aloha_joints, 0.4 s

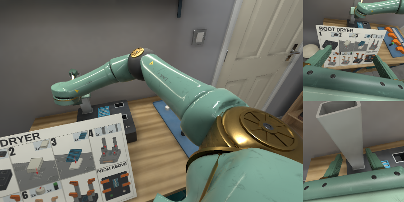R joints 104 34 -120 74 -160 78 79, 705 -375 184, 63 -54 -56, -64 -77 2, 62. L joints 87 45 -55 139 97 -82 -116, 397 38 365, 45 -69 -57, -83 -56 3, 110. Torso joints 329. Base. Head -58 36. Camera 116 -74 560, 42 -69 -59, -85 -52 0
[1.521, 0.778, -0.961, 2.432, 1.690, -1.426, -2.029, 1.00, 1.818, 0.591, -2.090, 1.283, -2.790, 1.367, 1.383, 0.57, 0.329, 0.000, 0.000, 0.000, -1.018, 0.630]

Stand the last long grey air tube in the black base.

[1.521, 0.778, -0.961, 2.431, 1.689, -1.425, -2.030, 1.00, 1.900, 0.637, -2.074, 1.465, -2.731, 1.467, 1.346, 0.57, 0.329, 0.000, 0.000, 0.000, -1.018, 0.630]
